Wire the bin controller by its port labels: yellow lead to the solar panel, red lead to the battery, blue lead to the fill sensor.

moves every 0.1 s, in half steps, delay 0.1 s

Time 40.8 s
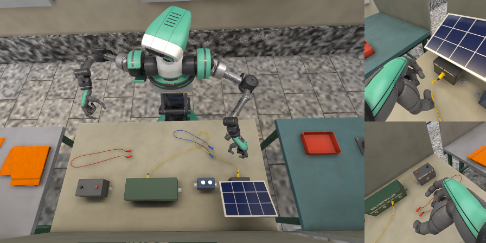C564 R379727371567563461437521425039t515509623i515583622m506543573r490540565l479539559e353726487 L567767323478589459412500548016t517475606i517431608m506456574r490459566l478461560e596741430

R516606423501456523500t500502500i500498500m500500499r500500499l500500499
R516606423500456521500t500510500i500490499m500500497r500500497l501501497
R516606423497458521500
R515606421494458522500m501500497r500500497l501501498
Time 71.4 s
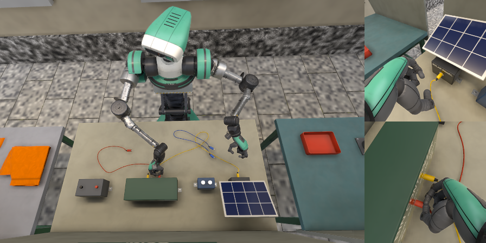C564 R456797302536581453409540499000t517542605i520553606m506545563r490541557l478541551e403735383 L567767323477588459413500549016t517475606i517431608m506456574r490459566l478461560e596741430

R500500500t500491502i498509501m500498507r500500504l500499503
Rt500485502i498516502m500501508r500499508l501498507
Rt500484502i498515502m500499507
Rt500491501i499509501m500501504
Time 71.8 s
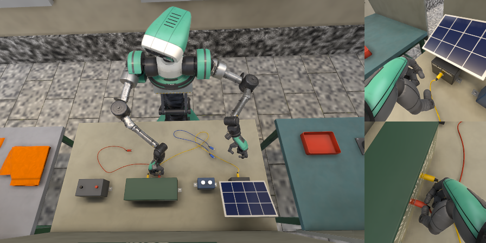C564 R456797302536581453409540499003t517534606i518561607m506544569r490541561l478540555e403735383 L567767323477588459413500549016t517475606i517431608m506456574r490459566l478461560e596741430

Rt500497500i500502500m500499503r500500502l500500502
Rm500500502
hold
R501482514500498500500
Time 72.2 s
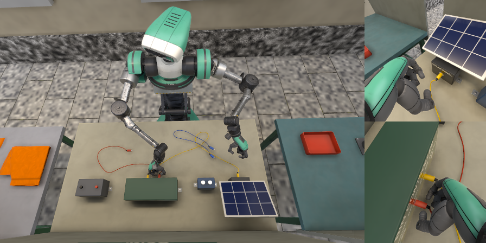C564 R456797302536581453409540499016t517526607i517569608m506544574r490540566l479539559e403735383 L567767323477588459413500549016t517475606i517431608m506456574r490459566l478461560e596741430

R500454538500492503500e466472504
R497434562499480504500e440460513
R491434584499464510500e420460525
R474448588499452513500e410468537
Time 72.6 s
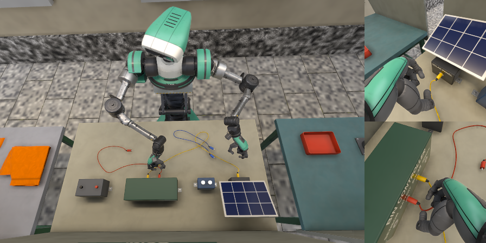C564 R455788311539581456408538490016t517526607i517569608m506544574r490540566l479540559e395730385 L567767323477588459413500549016t517475606i517431608m506456574r490459566l478461560e596741430

R452468573498446514500e403476550
R430490556496444513500e398486564
R414504543494444513500e399494578
R407512537492446512500e404500591
